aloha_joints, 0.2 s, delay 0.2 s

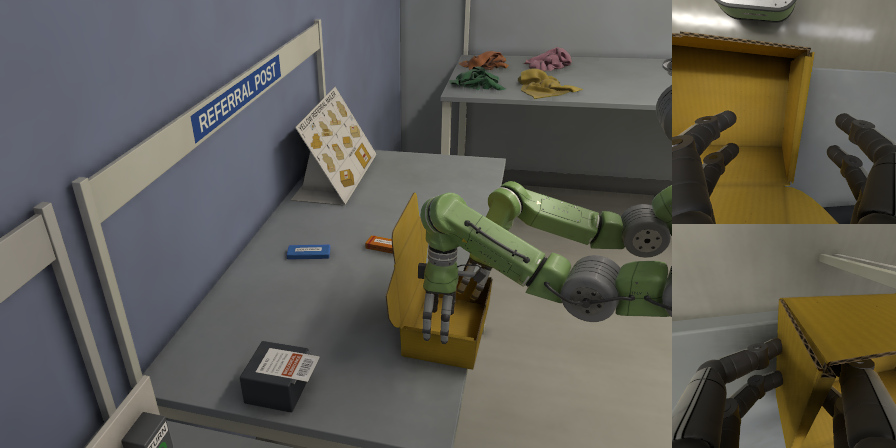R joints -2 -26 55 77 160 105 61, 502 -128 828, 32 23 -92, -3 97 24, 3, tips 18 -7 141, 18 12 142, -18 12 142, -18 -7 142. L joints -16 5 55 52 112 150 42, 540 96 900, 0 10 -99, -2 99 10, 96, tips 18 58 146, 18 -55 146, -18 -55 146, -18 54 146. Torso joints 702. Base. Camera 394 1183 1763, 28 -83 -49, -96 -29 -6
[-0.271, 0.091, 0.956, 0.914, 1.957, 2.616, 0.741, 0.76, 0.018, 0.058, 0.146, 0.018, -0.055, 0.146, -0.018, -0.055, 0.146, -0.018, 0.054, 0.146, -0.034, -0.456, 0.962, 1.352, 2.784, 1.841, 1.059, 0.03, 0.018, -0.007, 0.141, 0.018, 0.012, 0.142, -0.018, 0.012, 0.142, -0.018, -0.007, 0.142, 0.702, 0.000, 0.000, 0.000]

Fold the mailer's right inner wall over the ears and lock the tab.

[-0.327, 0.174, 0.983, 0.840, 2.188, 2.563, 0.882, 0.53, 0.018, 0.046, 0.146, 0.018, -0.035, 0.147, -0.018, -0.036, 0.147, -0.018, 0.035, 0.147, -0.032, -0.443, 0.939, 1.355, 2.792, 1.840, 1.057, 0.00, 0.018, 0.012, 0.130, 0.018, -0.018, 0.124, -0.018, -0.023, 0.117, -0.018, 0.025, 0.119, 0.702, 0.000, 0.000, 0.000]
